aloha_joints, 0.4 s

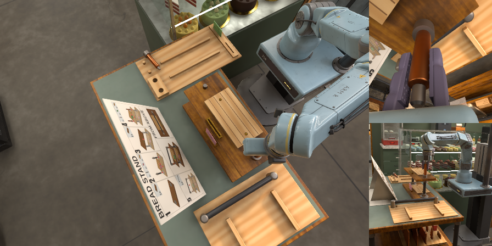R joints -63 52 -67 66 -100 -107 160, 564 336 244, 0 0 -100, -87 50 0, 20. Torso joints 523. Base. Camera 798 332 853, -11 -30 -95, -87 48 -5
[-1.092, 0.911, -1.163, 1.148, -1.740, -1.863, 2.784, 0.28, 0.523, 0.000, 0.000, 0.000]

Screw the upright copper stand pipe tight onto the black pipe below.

[-1.093, 0.911, -1.163, 1.148, -1.740, -1.863, 2.786, 0.49, 0.523, 0.000, 0.000, 0.000]
